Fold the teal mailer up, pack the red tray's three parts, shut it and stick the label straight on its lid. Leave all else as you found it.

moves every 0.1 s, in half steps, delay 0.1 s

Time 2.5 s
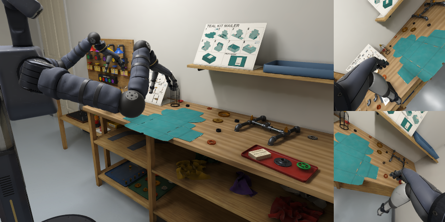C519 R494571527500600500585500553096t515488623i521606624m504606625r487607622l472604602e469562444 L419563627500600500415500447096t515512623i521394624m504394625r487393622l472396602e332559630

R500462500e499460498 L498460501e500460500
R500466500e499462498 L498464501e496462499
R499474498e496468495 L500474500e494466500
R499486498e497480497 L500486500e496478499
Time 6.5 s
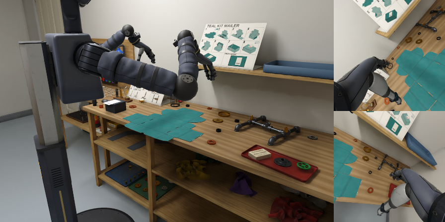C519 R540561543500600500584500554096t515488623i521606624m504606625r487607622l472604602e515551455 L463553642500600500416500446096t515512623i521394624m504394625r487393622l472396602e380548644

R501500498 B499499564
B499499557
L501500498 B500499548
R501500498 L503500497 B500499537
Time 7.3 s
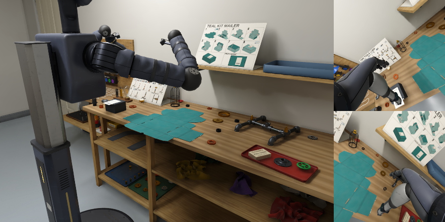C519 R526561578500600500568500574096t515488623i521606624m504606625r487607622l472604602e524551491 L427553655500600500432500426096t515512623i521394624m504394625r487393622l472396602e342548634

hold
hold
hold
hold
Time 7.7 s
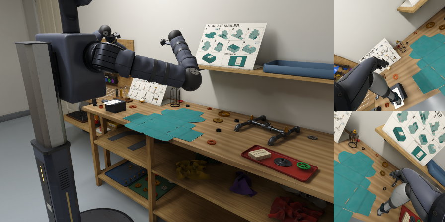C519 R526561578500600500568500574096t515488623i521606624m504606625r487607622l472604602e524551490 L427553655500600500432500426096t515512623i521394624m504394625r487393622l472396602e342548634

R502518499 L506518498498500501500 B500500500
R506542500499500502500 L516538498497500503500
R511572501495500504500 L526566497495498505500
R513592503495498504500 L534586497495498505500
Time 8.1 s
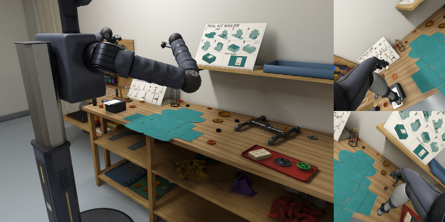C519 R527567578499600499568501574096t515488623i521606624m504606625r487607622l472604602e523553489 L429559654499600498432498426096t515512623i521394624m504394625r487393622l472396602e343549634

R513604503495498505500 L538598494493498506500
R511602501495498505500 L538596494493498506500
R511602501495500504500 L538596494493498506500
R511602501495500504500 L536596494493498506500
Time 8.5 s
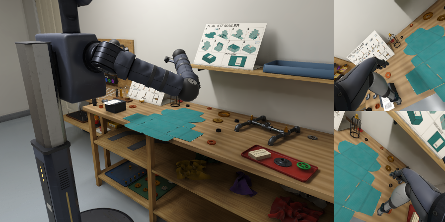C519 R530588578495600495566507574096t515488623i521606624m504606625r487607622l472604602e521561486 L437579653494600493434491426096t515512623i521394624m504394625r487393622l472396602e348557633

R513602503495498505500e487528491 L536598494495498505500
R513602503497498503500 L536596496495500504500
R513602501497500503500 L532598495495500504500
R511604501495500504500 L528598494497498503500
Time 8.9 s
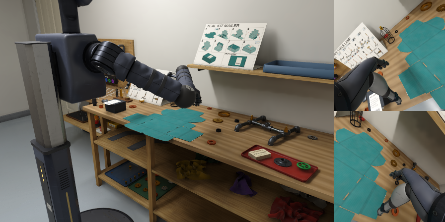C519 R532610579493599491566512575096t515488623i521606624m504606625r487607622l472604602e518568484 L445600652490599488435485426096t515512623i521394624m504394625r487393622l472396602e354566630

R513602503495498504500 L524598495499498502500e520532482
R511596503497498505500 L522600496e518530483
R508576500497500503500 L518600497500500500500
R506552500 L515598496
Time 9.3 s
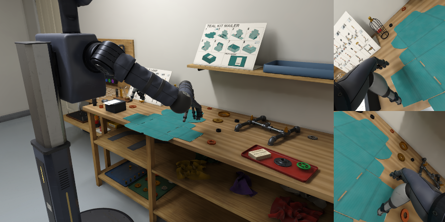C519 R535631579489599488564517575096t515488623i521606624m504606625r487607622l472604602e514574486 L450621651488598487436482425096t515512623i521394624m504394625r487393622l472396602e359573626

R502526501500500500500 L512576499
L508554498
L504526499
hold
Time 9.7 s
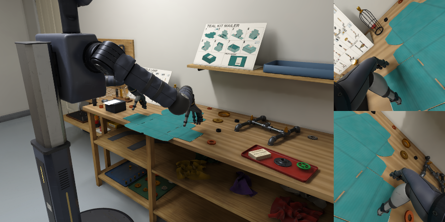C519 R535636579489598487564517574096t515488623i521606624m504606625r487607622l472604602e512577488 L452636651488598487436482425096t515512623i521394624m504394625r487393622l472396602e362579622

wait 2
L500500500
hold
R502506499 L500506500
R502520499 L500520500
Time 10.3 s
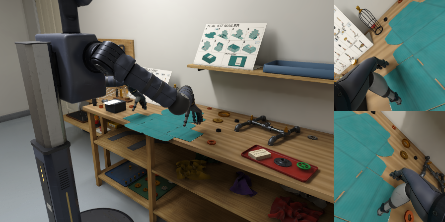C519 R535636579489599487565517574096t515488623i521606624m504606625r487607622l472604602e512577488 L452636651489599487436483425096t515512623i521394624m504394625r487393622l472396602e363579622

R500534500 L502534499
R500544500 L502544499
R500542500 L502542499
R500528500 L500528500
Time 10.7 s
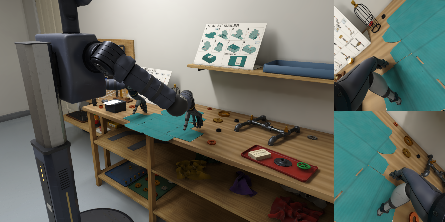C519 R535642579489598487565517574096t515488623i521606624m504606625r487607622l472604602e510579489 L452642651489598487436483425096t515512623i521394624m504394625r487393622l472396602e364581620

R500514500 L500514500
hold
hold
hold
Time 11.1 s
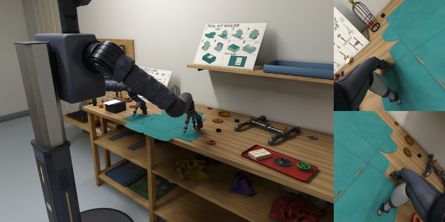C519 R535646579490599488565516575096t515488623i521606624m504606625r487607622l472604602e509580489 L453646651489599488436484425096t515512623i521394624m504394625r487393622l472396602e364582619

R494504493 L494506493
R487504485 L486504485m500498500
R474502474497494503500m500500501 L474502472497498503500
R463502463497490503500e505494459 L462502461497496503500m500502501
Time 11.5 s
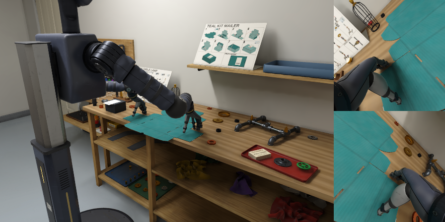C519 R534646578490599488564516575096t515488623i521606624m504609624r487607622l472604602e509580487 L451646649489599488436484425096t515512623i521394624m504390624r487393622l472396602e363583619

R460502459499490502500m500496501 L456502454498492501500m500504502
R465502462499492502500 L453502451498492501500
R475502472m501495501 L458502454499492502500m500504501e457500495
R486502481m501496501 L464504460m500505501
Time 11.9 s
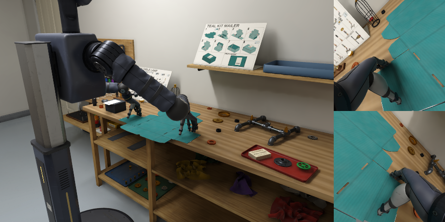C519 R527646570490599487559517579096t515488623i521606624m504608625r487607622l472604602e510579479 L442646640490599487439484422096t515512623i521394624m504391625r487393622l472396602e353584617

R493504491498500501500m500496501 L473504470
Rm500496501 L482502480
L491504490
Rm500496501 Lm500504500
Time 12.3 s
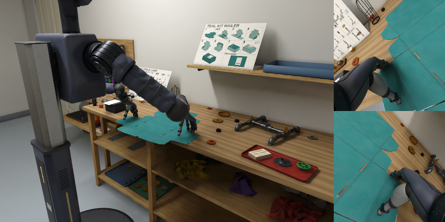C519 R526646569490599487559516579096t515488623i521606624m504607625r487607622l472604602e510580476 L438646635490599487441484421096t515512623i521394624m504393626r487393622l472396602e348584616

hold
Rm500496501 Lm500504500
R498500499t500504501i500496501m500497500r500496500l500497502 L499500496t500496501i500504501m500506500r500504500l500503502
R491486507t500511501i500488501m500499500r500488500l500491505 L509482493t500495502i500503501m500503501r500505500
R486472516500498500500t500512501i500488501r500488500 L517464487500498500500t500480504i500511503m500508501
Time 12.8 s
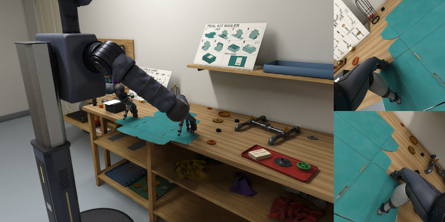C519 R525645569490599486559517579096t515490624i521603625m504605626r488604622l472603603e510580476 L438646634489599487441483421096t515510624i521396625m504397625r488396622l472397603e347584616

R482468526502486499500t500513500i500488500r500488500l501491504 L524458473510494493500t500498500i500502500m500501500
R478478527504474499500t500512500i500489500m500501500r500488500l501490503 L519466455520490488500
R476490525503468497500t500512500i500489500r500488500l500490502 L514476440525488487500t500508498i500496499
R475500522505464496500t500505500i500498500m500497500r500501500l500501500 L513484434531488483500
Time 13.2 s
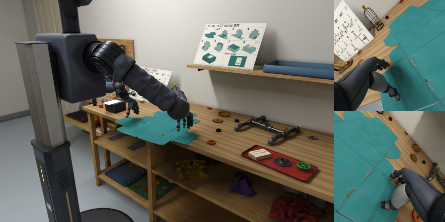C519 R521640574493599487549515586075t515507624i521586626m504606625r488587622l473589609e511578479 L442638627496600496444494417091t515505624i521400625m504399625r488398622l472399604e349585615

R479502520505464496500t501516499i500494500m500491500r500504500l500503500 L512490432533488483500
R479504520505464496500t500503500i500497500m500493500r500496500l500495500 L510492433533486483500
R477504521507464496500m500489500r500495500l500494501 L510492433531486483500e520538453
R479504520507462496500m500488500r500495500l500495500 L510492433531486483500
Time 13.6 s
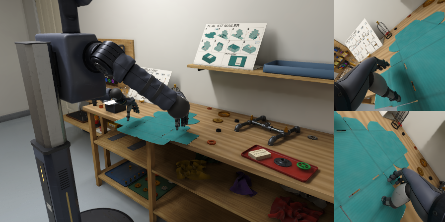C519 R517641578499599489525511596057t516517624i521580626m504598625r488585622l473586610e511578481 L445635614507598519454520414094t515507624i521398625m504399625r488398622l472399604e351594605

R479502520505462496500m500488500r500498500l500499500 L510492433533486483500
R479502520505464496500m500488500r500498500 L508494431533488483500
R479504520505464496500t500511499i500494500m500499500l500499500 L505496430534490482500
R479504520506464498500t500499500i500500499m500498500 L501498429535492484500
